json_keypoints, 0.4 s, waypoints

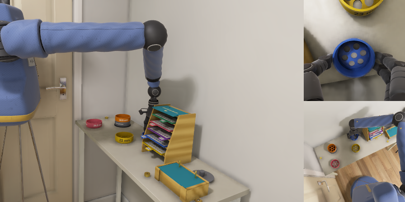R 775 67 31, -1 0 -100, 1 100 0, 99, tips 0 -63 177, 15 59 178, -15 57 178. Base. Camera 330 -1269 541, 30 93 -21, 95 -30 7
{"arm": {"points": [775.3, 67.6, 150.8, 774.1, 8.0, 30.9, 775.0, 126.7, 30.6], "thumb": [0.0, -63.3, 176.8], "index": [15.2, 59.2, 178.0], "middle": [-15.2, 56.7, 178.3]}, "base": [0.0, 0.0, 0.000]}

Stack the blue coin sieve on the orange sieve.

{"arm": {"points": [773.4, 72.2, 168.2, 772.2, 21.1, 48.3, 773.1, 122.9, 48.1], "thumb": [0.0, -45.1, 176.6], "index": [15.2, 46.1, 177.9], "middle": [-15.2, 40.9, 177.2]}, "base": [0.0, -0.1, 0.000]}
